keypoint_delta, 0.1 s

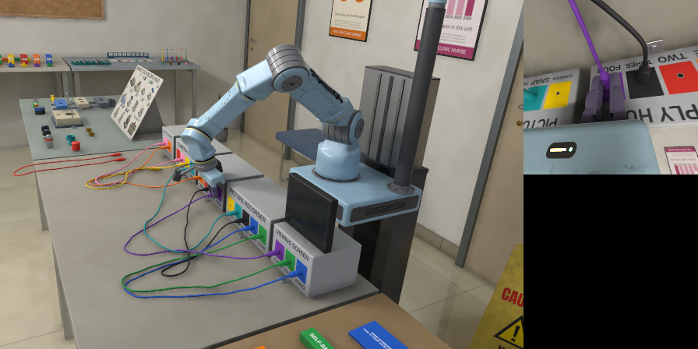R -113 572 1273, 23 97 12, -49 1 87, 11. Base. Camera 630, 2 37 93, 100 -7 0

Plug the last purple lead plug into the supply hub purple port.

R499499499506500489493500512 B500500500
